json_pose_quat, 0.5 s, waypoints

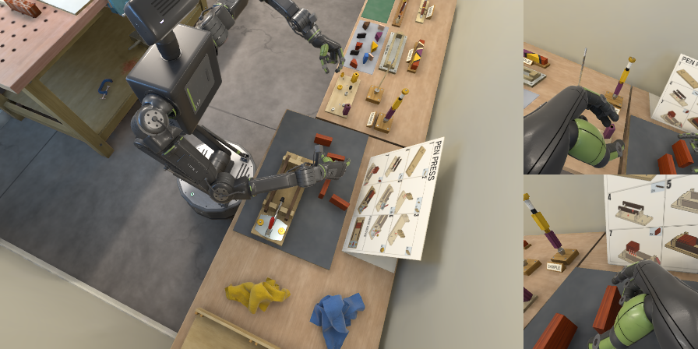R 634 35 60, -9 79 -61, 99 11 -2, 60, tips 15 -4 124, 15 98 125, 6 44 74, -10 40 66, -21 39 60. L 503 321 210, 40 -70 -58, -87 -50 0, 27, tips 15 -26 124, 24 -68 125, 7 -68 125, -10 -40 66, -21 -39 59. Base. Camera 562 -530 1030, -17 36 -92, 93 38 -2
{"right": {"position": [0.634, 0.035, 0.060], "rotation": [0.333, -0.602, -0.665, -0.291], "gripper": 0.060, "thumb": [0.015, -0.004, 0.124], "index": [0.015, 0.098, 0.125], "middle": [0.006, 0.044, 0.074], "ring": [-0.010, 0.040, 0.066], "little": [-0.021, 0.039, 0.060]}, "left": {"position": [0.503, 0.321, 0.210], "rotation": [0.229, 0.770, -0.446, 0.394], "gripper": 0.027, "thumb": [0.015, -0.026, 0.124], "index": [0.024, -0.068, 0.125], "middle": [0.007, -0.068, 0.125], "ring": [-0.010, -0.040, 0.066], "little": [-0.021, -0.039, 0.059]}, "base": [0.000, 0.000, 0.000]}

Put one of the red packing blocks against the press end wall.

{"right": {"position": [0.634, 0.034, 0.060], "gripper": 0.049, "thumb": [0.015, 0.003, 0.124], "index": [0.016, 0.088, 0.125], "middle": [0.006, 0.044, 0.075]}, "left": {"thumb": [0.016, -0.026, 0.124], "ring": [-0.010, -0.040, 0.065], "little": [-0.021, -0.040, 0.059]}}
